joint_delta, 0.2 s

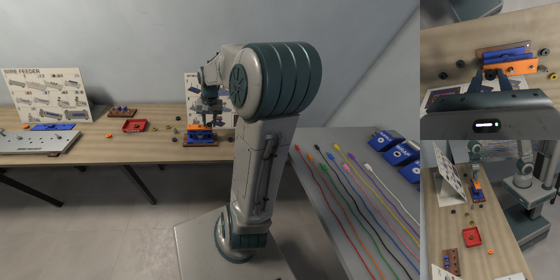R joints 17 9 13 107 -3 63 -162, 485 -46 118, 0 0 -100, 38 93 0, 35. Torso joints 344. Camera -1 123 556, 64 -23 -73, -33 -94 0

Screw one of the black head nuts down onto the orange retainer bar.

R500500500500500500499500
